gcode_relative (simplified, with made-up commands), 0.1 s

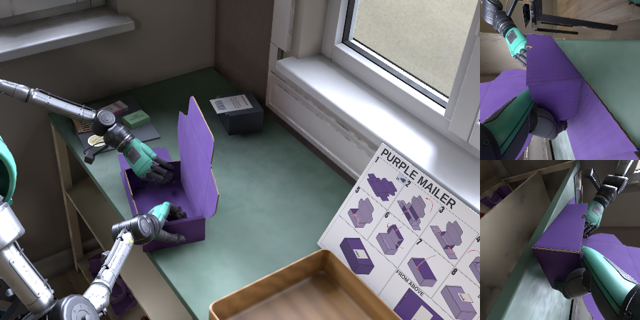R 486 -91 30, 68 -19 -71, 26 96 -1, 5, tips 12 37 124, 20 57 125, 4 57 125, -13 57 121, -27 57 109. L 563 127 19, 72 -16 -68, 21 98 0, 0, tips 13 -34 124, 21 -48 125, 4 -50 125, -13 -52 121, -27 -53 109. Base. Camera -31 -1057 1141, 45 64 -62, 83 -55 5

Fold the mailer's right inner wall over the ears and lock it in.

T1 G91 G1 X0.5 Y-0.3 Z-4.3 A0.1 B0.0 C0.1 S0.0
